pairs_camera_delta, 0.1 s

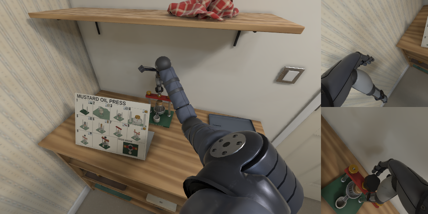R -7 -111 802, 0 76 65, -5 -65 76, 57, tips 15 11 124, 24 83 126, 6 83 125, -10 41 64, -22 40 58. L -542 133 215, 0 75 66, 73 45 -51, 96, tips 15 12 123, 21 -106 124, 4 -106 125, -13 -107 122, -28 -104 102. Base. Head -47 41. Camera 669, 0 -75 -66

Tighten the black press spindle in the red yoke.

R: position x=+0 y=-1 z=+0 rotation rx=+0.0 ry=-19.6 rz=-16.4 grip=+1 thumb thumb_x=+0 thumb_y=-1 thumb_z=+0 index index_x=+0 index_y=+0 index_z=+0 middle middle_x=+0 middle_y=+0 middle_z=+0 ring ring_x=+0 ring_y=+0 ring_z=+2 little little_x=+0 little_y=+0 little_z=+1 | L: position x=+0 y=+0 z=+0 | head pan=+0.1 tilt=+0.0
